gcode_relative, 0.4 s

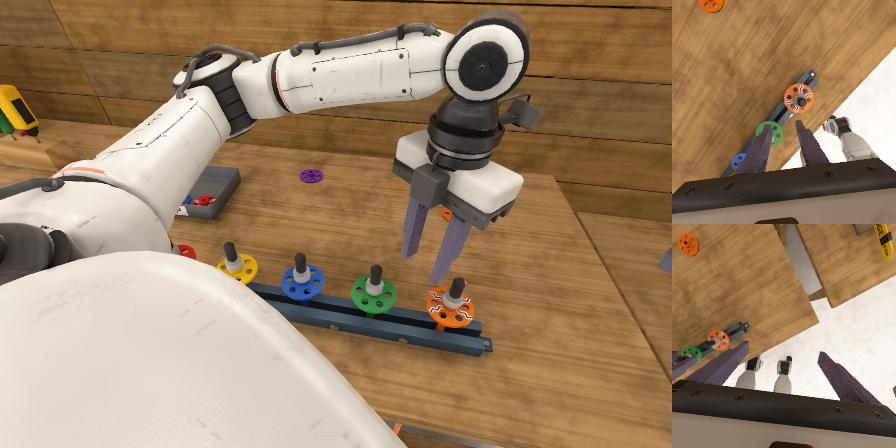R 504 -70 293, 0 0 -100, 0 -100 0, 128. L 408 199 188, -1 1 -100, -10 -99 -1, 44. Base. Head 49 42. Camera 125 63 516, 49 56 -67, 75 -66 0

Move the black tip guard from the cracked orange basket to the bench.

T2 G91 G1 X29.5 Y-38.3 Z-1.7 A0.2 B0.2 C-21.8 S43.9
